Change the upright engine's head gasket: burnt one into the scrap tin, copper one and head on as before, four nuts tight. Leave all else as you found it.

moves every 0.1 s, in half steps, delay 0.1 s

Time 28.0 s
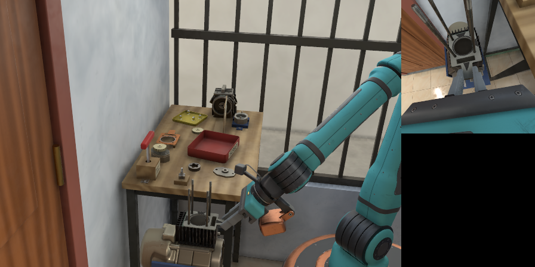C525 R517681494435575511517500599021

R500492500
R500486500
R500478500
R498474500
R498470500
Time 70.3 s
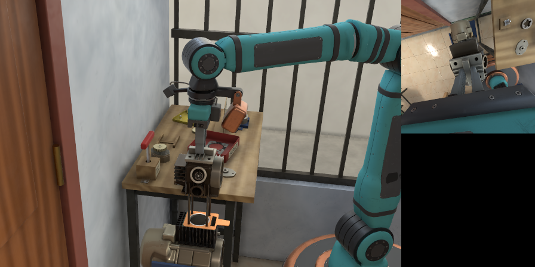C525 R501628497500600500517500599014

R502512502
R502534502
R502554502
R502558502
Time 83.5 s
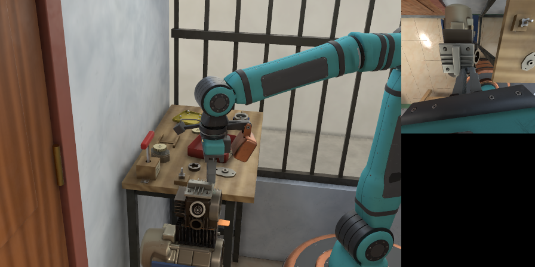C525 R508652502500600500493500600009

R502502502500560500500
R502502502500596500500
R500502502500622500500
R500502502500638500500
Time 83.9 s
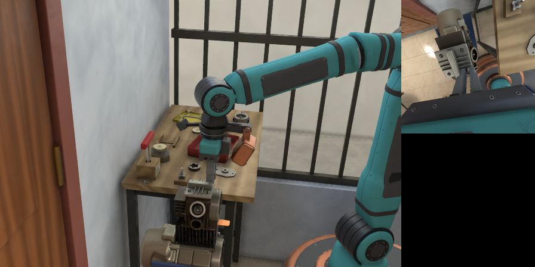C525 R508652502500600500528500596009

R501502502500644500500
R501502502500644500500
R501502501500644500500
R502502501500644500500
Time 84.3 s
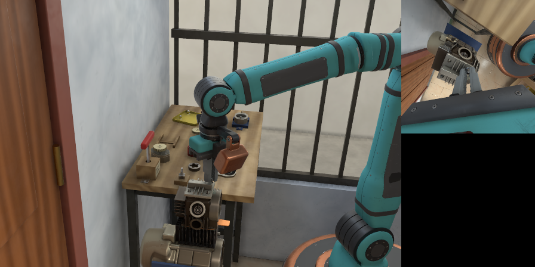C525 R508652502500600500589500545009

R501502503499646502500
R502502502500646502500
R500502502500646502500
R501502502500644500500
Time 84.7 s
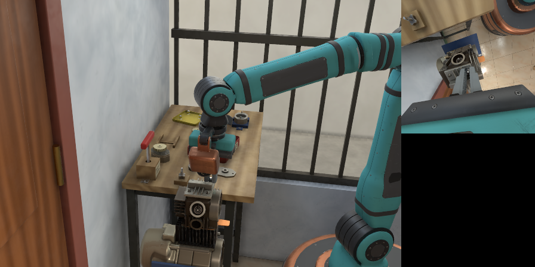C525 R508653502500600500589500455009

R501502502500644500500
R501502502500644500500
R502502501502646501500
R501502503502646501500
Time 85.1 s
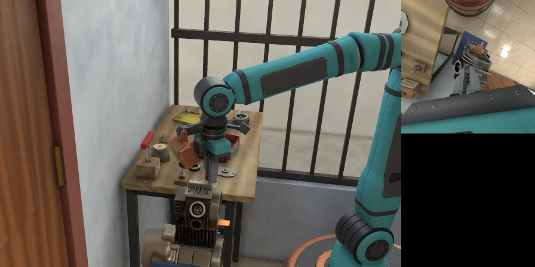C525 R508653502500600500537499407009

R501502502502646501500
R502502502500646500500
R502502502500646500500
R501502502500644500500
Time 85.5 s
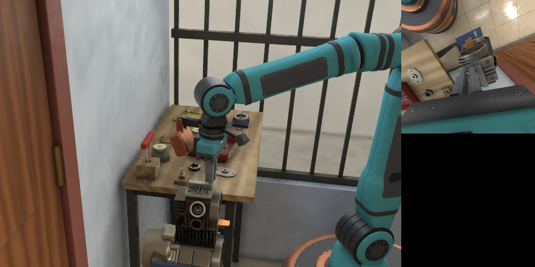C525 R508653502500600500447500415009

R501502502500644500500
R501502501500644500500
R502502501500646500500
R501502503501644498500
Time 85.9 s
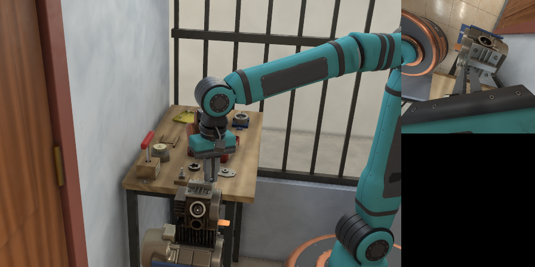C525 R508653502500600500404500472009

R502502502500630498500
R502502502500610500500
R500502502500574500500
hold
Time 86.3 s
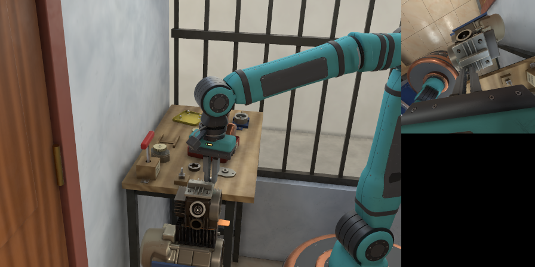C525 R508653502500600500409500542009

R501502502
hold
hold
R501502502500500500510
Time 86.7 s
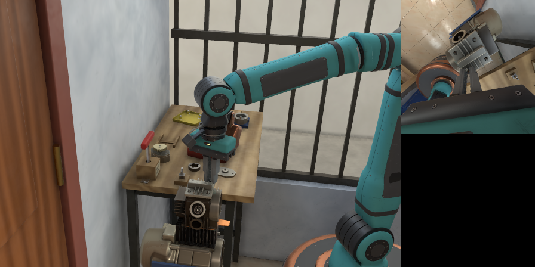C525 R508653502500600500414500551009

R501502502500500500507
R501496502
R502470508500496500500
R501438518500490500500
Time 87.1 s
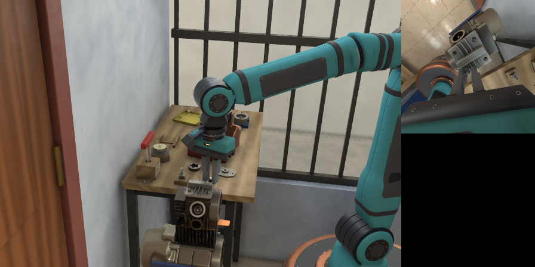C525 R508653502500600500414500551016

R497422558500468500500
R492430599500444500500
R488456637500422500500
R487478657501412502500
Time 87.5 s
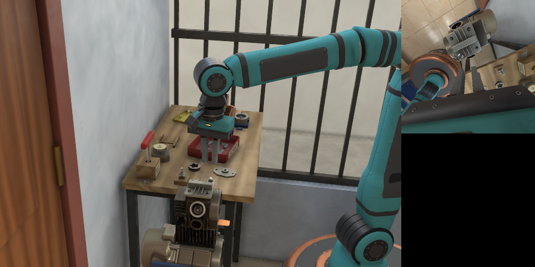C525 R507641515501600500404501527016

R486492664501408502500
R485498666502408502500
R485500666502408500500
R485500665502406500500
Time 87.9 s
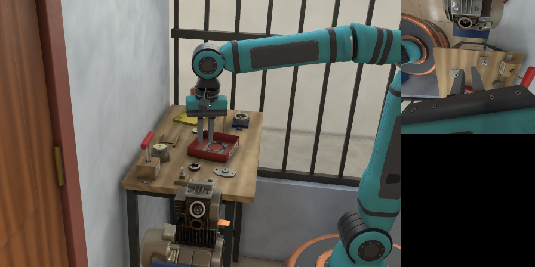C525 R504640539500600499402500481016

R486500666502406501500
R486500665502406501500
R487500666502406501500
R485500666502406501500
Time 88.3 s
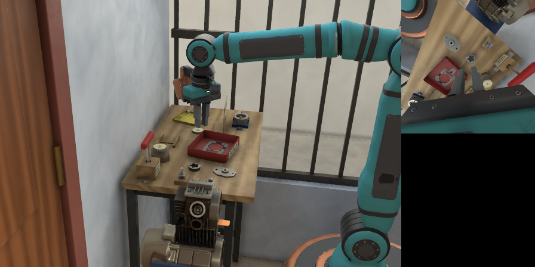C525 R501640569500600499430500428016

R485500665501406501500
R485500665503406500500
R486500665503406501500
R485502667503406501500
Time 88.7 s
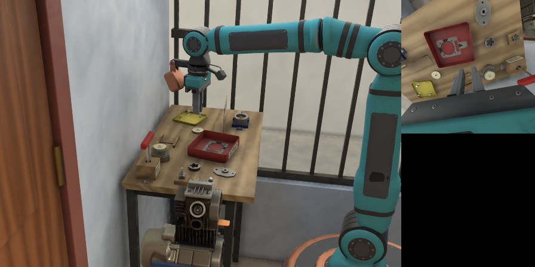C525 R499641593500600499470499404016

R486502666502408501500
R486500664502408500500
R486498664502408500500
R485498662502406500500
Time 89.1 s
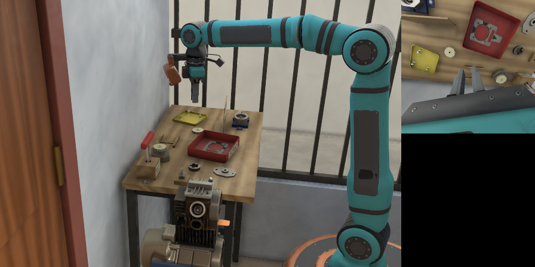C525 R496641621500600499523499403016

R485500663502406501500
R486500661502406501500
R486502662503406499500
R487504660501408498500
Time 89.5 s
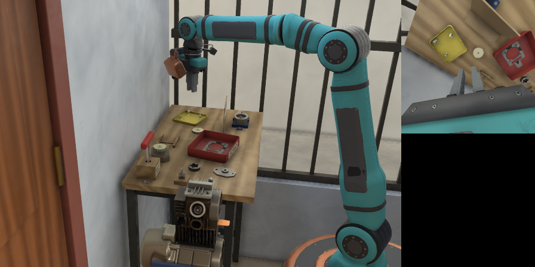C525 R493641651500600500575500434016

R485526652501412499500
R487554639500420500500
R491596603501440502500
R495624563503462501500
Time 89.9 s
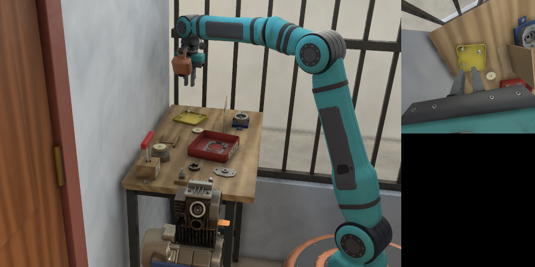C525 R490649675500600499597500475016

R499628527502482501500
R502612508502492500500
R502572500
R502536498
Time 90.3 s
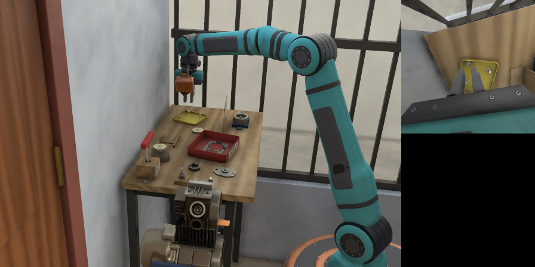C525 R490667679500600500599500483016

R502510498
hold
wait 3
R501496496
hold
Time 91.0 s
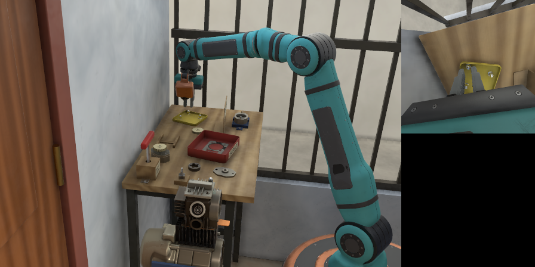C525 R490670679500600500599500483016

hold
hold
R502496498
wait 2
R502510498500502500500
R502522498
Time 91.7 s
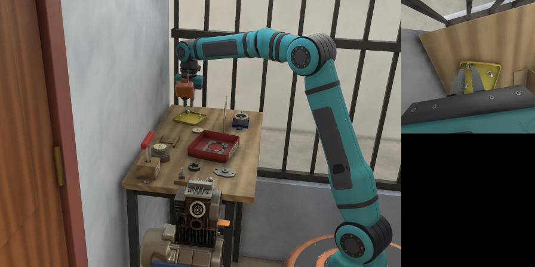C525 R490671679500600500598500483016

R502530498
R502528500500502500500
R502518500
hold
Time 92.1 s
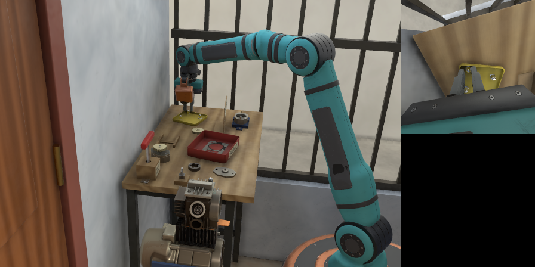C525 R490676679500600500598500482016

R502500498
hold
R502496498500500502484
hold
hold
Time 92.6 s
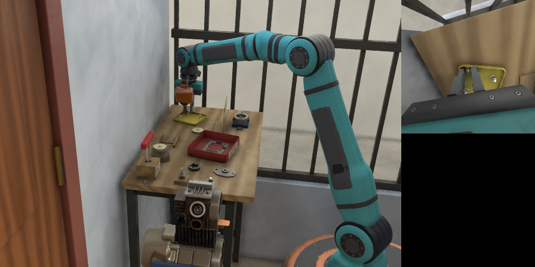C525 R490676679500600500598500481016

hold
hold
hold
hold
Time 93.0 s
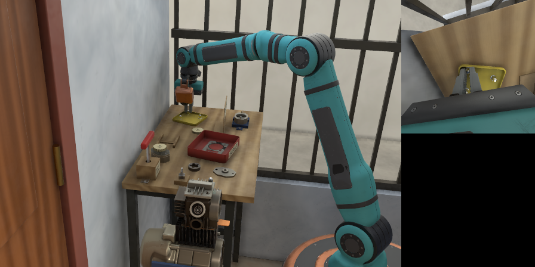C525 R490676679500600500598500481009

hold
R502490498
R502478498
R502466498
R502460500
R502464500
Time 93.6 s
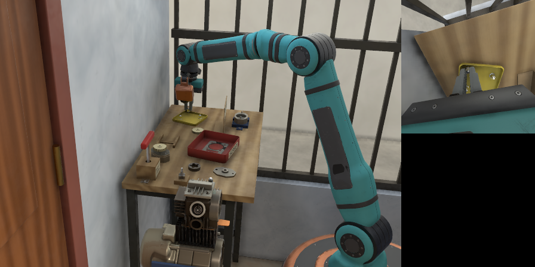C525 R490673679500600500598500481009

hold
hold
hold
hold
R502460498
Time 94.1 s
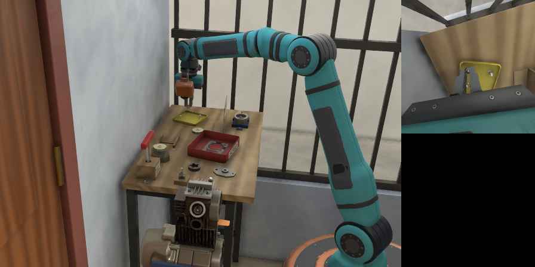C525 R490670679500600500598500481009

R502424491500498500500
R503396461500490500500
R504398424502478500500
R504422382502466500500
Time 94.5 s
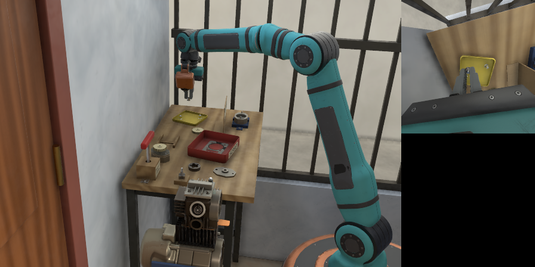C525 R490657674500600500599500486009

R506450352500458500500
R506470337500454500500
R506478332498454500500
R505480332498452500500
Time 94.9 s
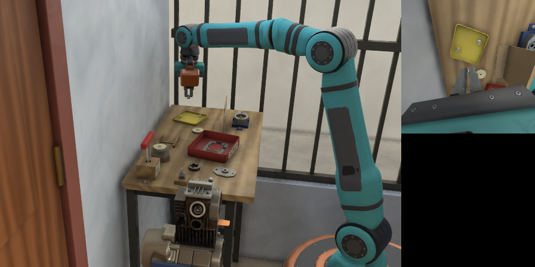C525 R491650649500600501599500511009

R505480331498452500500
R506480330498452500500
R506480330498452500500
R506480329498452499500
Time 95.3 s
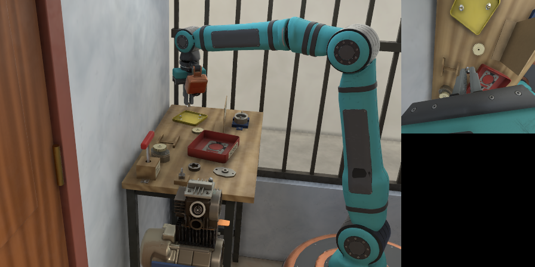C525 R491647621500600501592500538009

R505480329500452500500
R506478331500452500500
R507478330500452500500
R507480330497452501500
